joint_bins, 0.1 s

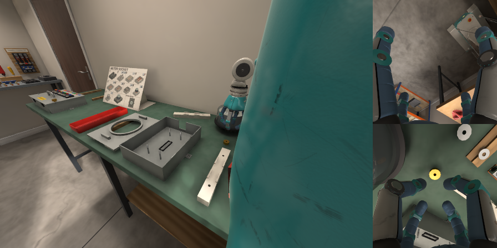R joints -43 71 19 117 -110 75 105, 183 -561 105, 1 1 -100, 13 99 1, 37, tips 0 -25 123, 25 0 123, 0 25 123, -25 0 123. L joints 96 53 -64 83 -76 107 -37, 492 218 449, 0 0 -100, 0 -100 0, 126, tips 0 73 123, 73 0 123, 0 -73 123, -73 0 123. Torso joints 597. Base. Head -60 30. Camera 120 -78 366, 43 -75 -50, -87 -50 0

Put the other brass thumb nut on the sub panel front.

133 125 120 123 123 124 127 75 128 128 128 128 128 128 128 128 128 128 128 128 128 128 128 129 128 128 128 255 128 128 128 128 128 128 128 128 128 128 128 128 128 128 128 128 128 128
